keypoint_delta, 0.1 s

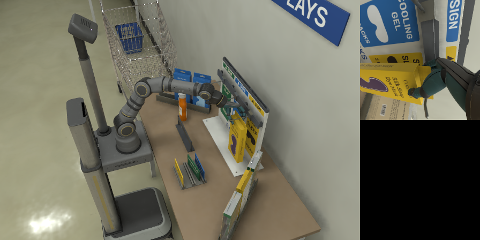R 254 1020 1094, 31 81 -50, 92 -12 37, 41, tips 13 12 105, 20 65 106, 6 65 105. Base. Camera 1344, -2 68 73, 100 3 0

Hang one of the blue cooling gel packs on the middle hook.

R476498491542502512540481529t500500500i500502500m500501500 B500500500
